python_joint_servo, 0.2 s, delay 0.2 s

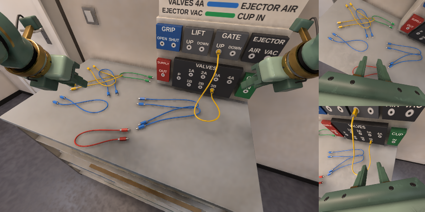R joints 94 66 -61 130 107 -108 90, 500 -271 1050, 57 6 -82, 10 -100 0, 28. L joints 124 63 -94 131 104 -94 92, 501 240 1055, 58 -6 -81, -10 -100 0, 28. Torso joints 251. Base. Head 0 46. Camera 184 0 1286, 69 0 -72, 0 -100 0
right.servo_j([1.645, 1.157, -1.070, 2.275, 1.874, -1.890, 1.563])
right.gripper.move(0.028)
left.servo_j([2.159, 1.100, -1.647, 2.281, 1.821, -1.646, 1.614])
left.gripper.move(0.028)
torso.move(0.251)
base.move(0.000, 0.000, 0.000)
head.move(0.000, 0.803)

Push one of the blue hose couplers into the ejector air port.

right.servo_j([1.578, 1.072, -1.032, 2.254, 1.855, -1.775, 1.307])
head.move(0.000, 0.801)
